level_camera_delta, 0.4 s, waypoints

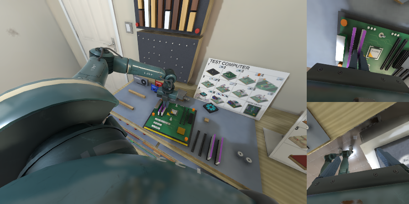R 503 329 -125, 0 100 0, 69 0 -72, 110. L 79 472 448, 0 100 0, 91 0 -42, 6. Base. Head 46 44. Camera 545, 0 70 71, 100 0 0

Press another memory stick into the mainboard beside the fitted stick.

R500500500 L498517499499500501494 B500500500 E499500
